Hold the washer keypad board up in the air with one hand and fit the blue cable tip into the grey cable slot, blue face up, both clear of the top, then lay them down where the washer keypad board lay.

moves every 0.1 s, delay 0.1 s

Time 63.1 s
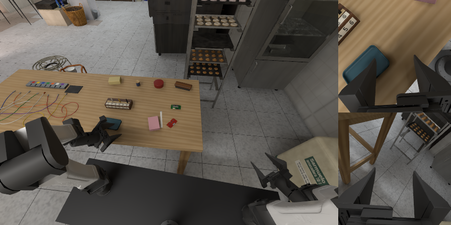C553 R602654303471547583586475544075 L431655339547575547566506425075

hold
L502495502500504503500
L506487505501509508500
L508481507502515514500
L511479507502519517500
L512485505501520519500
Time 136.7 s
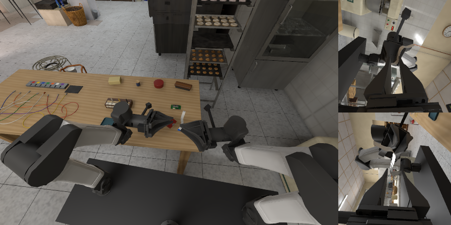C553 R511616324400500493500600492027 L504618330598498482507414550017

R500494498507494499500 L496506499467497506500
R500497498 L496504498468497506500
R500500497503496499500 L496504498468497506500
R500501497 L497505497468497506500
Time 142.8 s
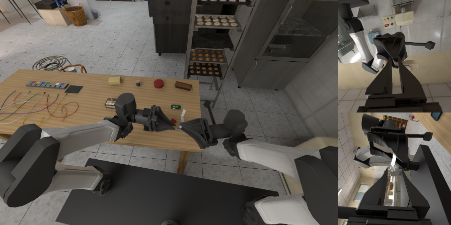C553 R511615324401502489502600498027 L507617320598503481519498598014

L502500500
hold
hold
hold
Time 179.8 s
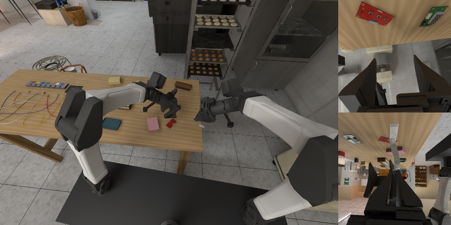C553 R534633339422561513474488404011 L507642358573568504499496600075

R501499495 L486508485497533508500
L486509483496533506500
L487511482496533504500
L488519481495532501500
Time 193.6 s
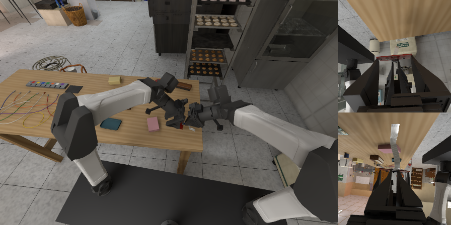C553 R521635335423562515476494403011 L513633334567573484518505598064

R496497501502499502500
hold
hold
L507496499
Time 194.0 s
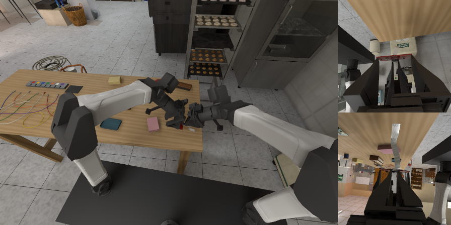C553 R521636334423562515476493403011 L513633334566573484519505598064

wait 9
R495496502502499502506 L508496499500502496506
R494496502
R494495502502498503500 L509495499500502495500
L510495499
R494495502
R493495502
hold
L510495499
hold
hold
R493494503 L511494499500502494500
R492494503503498504500 L512494499
R492493503 L513494499500503493500
R491493503503497504500 L514494498
L514493498
R490493503503497505500 L515493498500503492500
hold
hold
R489492504 L516492499
R488491504504496506500 L517492498500504491500
R487491504 L517491498
R487490504 L518491498
R486490504 L519490498500504490500
R486489504505496507500
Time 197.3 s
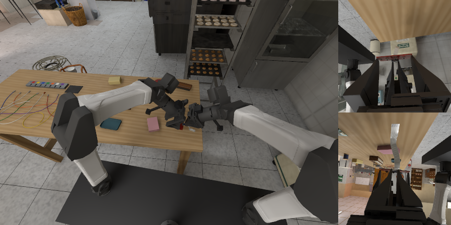C553 R521636334423562514477493403010 L513633333566573483519506598064

hold
hold
R485489505505495508505 L521489498501505489500
R484488505 L522488498501505488500
R483487505 L523488498
R482487505506495509500 L524487498501506487500
R481486505506494509500 L525487498
L526486498501506486500
hold
R481485506
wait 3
R482485506507494510500
hold
R481485506508494510500
hold
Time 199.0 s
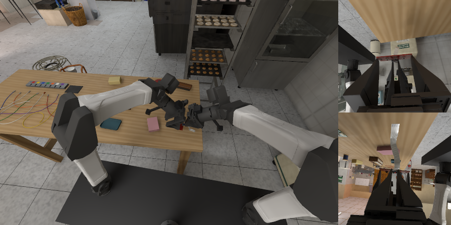C553 R521636334423563514477493403010 L513634333566573483519506598064

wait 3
L527485498
R482484505
R481484505 L528485498501506485500
hold
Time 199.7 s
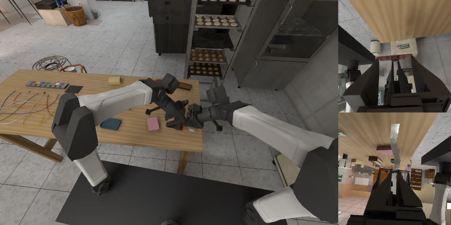C553 R520636333423562514477494403010 L513634333566574483519506598064

R480484506508494510500 L528484498
L527484498501506485500
R481484506
hold
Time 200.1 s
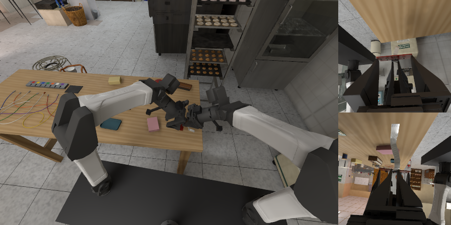C553 R520636333423562514478494403010 L513634333565574483520506598064

hold
R481483506 L528484499501506484500
R480483506 L529484499
R480483506508494510500 L530483499501507484500
R479482506 L531483499501507483500
R479482507508493511500
R478481507 L531482499
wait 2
R477480507508493512500 L533481498501507482500
R476479507508493513500 L534480498501508481500
R475479507509493514500 L535479498501508480500
R474478507 L536479498501508479500
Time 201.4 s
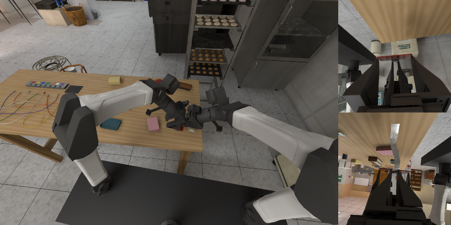C553 R520637333423563514478494403010 L513634332565574482520506598064

R473477507509492515500 L537478498
R473476507509492515500 L538477498502508478500
hold
hold
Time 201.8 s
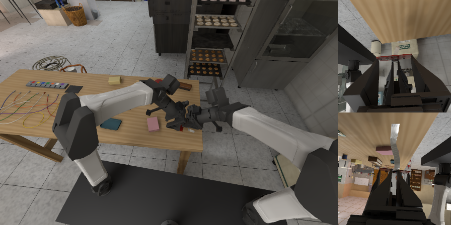C553 R520637333423562514478494403010 L513634332565574482520507598064

L538476499
L538475499502509478500
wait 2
R476478508509493514500 L534478499502508480500
R479481507508494512500 L529481499502507483500
R483484506506495509500 L524485499501506486500
R487487505505496507500 L518488500501504489500
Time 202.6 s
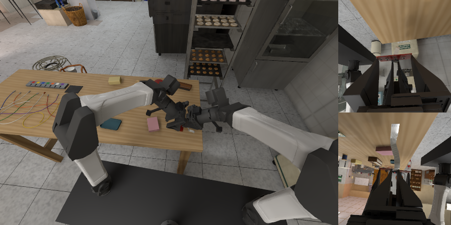C553 R520637333423563514477495403010 L513635332565574482519506598064

R491491504503498505500 L513492499501503492500
R495494503502499503500 L507495499500502495500
R498497502501500501500 L503498499500501498500
R501500501500501499500 L499500499500500501500
R503502501499501498500 L496502499499499503500
R505503500498502497500 L493504499499499504500
R505503501 L493504499
L493504499499499504500
hold
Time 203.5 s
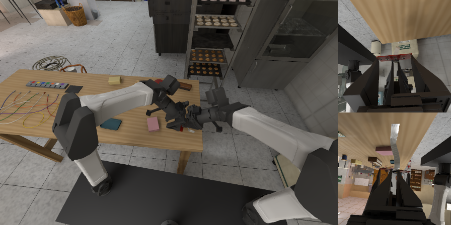C553 R521637333424564514476494403010 L512635333564575483519507598064

hold
R502502501 L496502499499500502500
R501500502500501499510 L498501500500500501500
L499501500500500500500
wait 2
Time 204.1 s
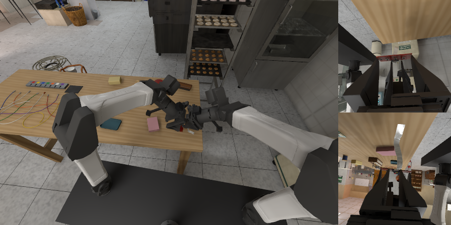C553 R521637333424564515476494403020 L512635332564575482519507598064

R501500502
R502497502
R505493501
R509485500
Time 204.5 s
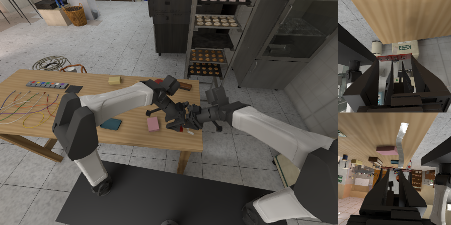C553 R521636334424564515476494403020 L512635332564575482519507598064

R515477498
R526470496500502500500
R538469491499504500500
R547472487498510500500
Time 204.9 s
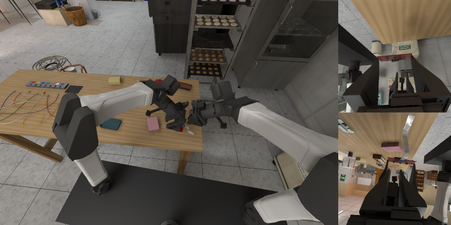C553 R527629336425563520472497404020 L512635332564575483519507598064

R553477485497516500500
R558482483496521500500
R562487483496524500500
R563490484496523500500
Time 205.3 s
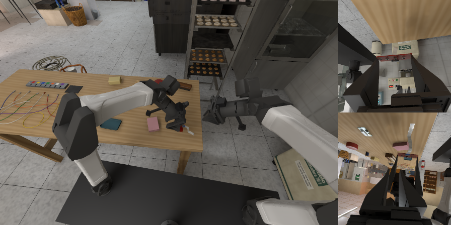C553 R544621333430563533455497411020 L512635332564575483519507598064

R559493485496521500500
R546496487496516500500
R530499489496510500500
R516500491
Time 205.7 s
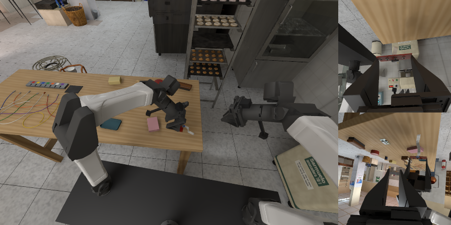C553 R560619330438563546438496421020 L512635332564575483519507598064

hold
R502501495
hold
L501501501500501500500
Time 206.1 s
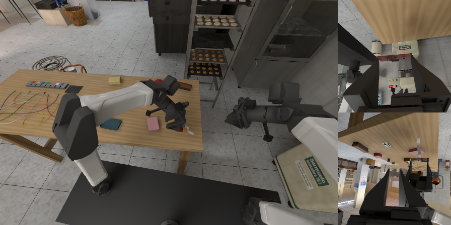C553 R562619329438564546437494423020 L512635332564575483519507598064

L507503506500504500500
L512507512500507499500
L515512515500512499500
L513517514499515498500
L507522510499517498500
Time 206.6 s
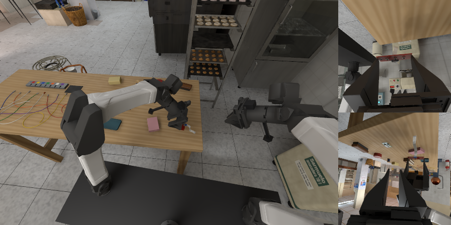C553 R562619329438564546437494423020 L516637337563575480523506597064

L499525505498518498500
L493526503498519498500
L488524504499519497500
L485520507499520497500
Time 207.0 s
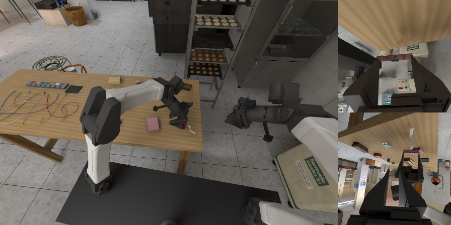C553 R562619329438564546437494423020 L516645341560574470537507593064

L482517510499520497500
L481515512499518497500
L480514511498516497500
L480513509498512498500
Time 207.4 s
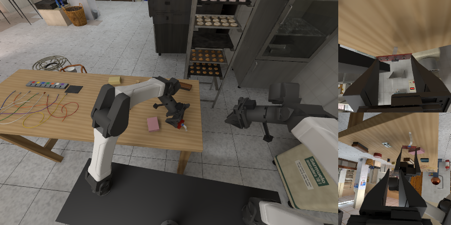C553 R562619329438564546437494423020 L512651346556574462551505586064

L482513507
L487510504
L492507503
L496504501
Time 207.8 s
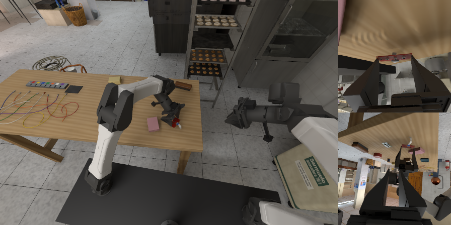C553 R562619329438564546437494423020 L506655349554573457557506582064

hold
hold
hold
L501498499
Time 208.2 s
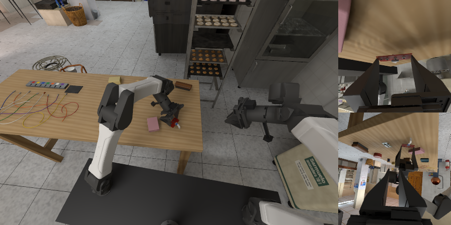C553 R562619329438564546437494423020 L506655350553573457558506581064

L501496499
L501493499
L500492499
L500490498
L500489498
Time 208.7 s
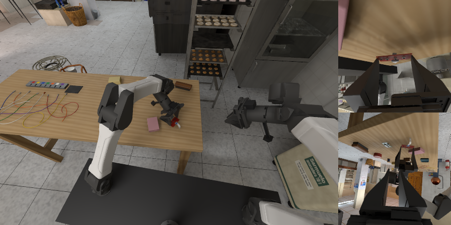C553 R562619329438564546437494423020 L506654350554573457558505581064

L500488498
L500487498
L500488498
L500490497
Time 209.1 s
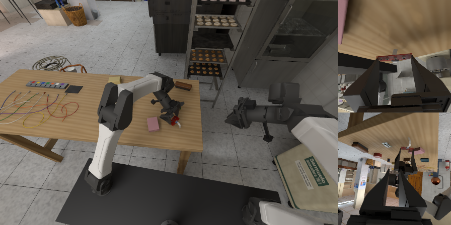C553 R562619329438564546437494423020 L506651351554573457558505581064

hold
hold
hold
hold
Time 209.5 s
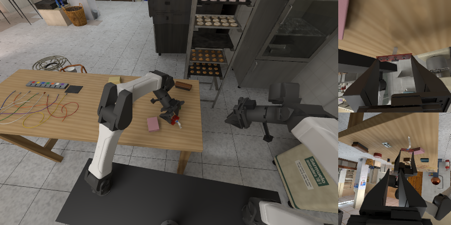C553 R562619329438564546437494423020 L506649350553573457558506581064

L501491499498498496500
L502484498496496493500
L504479496495493490500
L506476493493491489500
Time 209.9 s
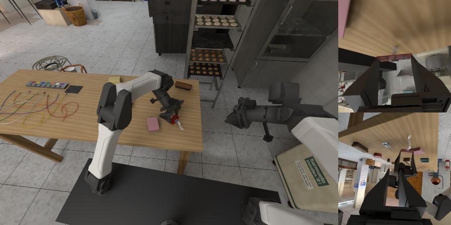C553 R562619329438564546437494423020 L505647350557570457556505582064

L509476490492490488500
L513477489492489487500
L515480489493490487500
L516483490494490487500
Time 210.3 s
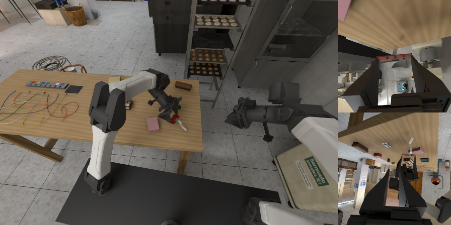C553 R562619329438564546437494423020 L506641346566562457550507587064

L514487494496492489500
L512490498
L510492501499496494500
hold
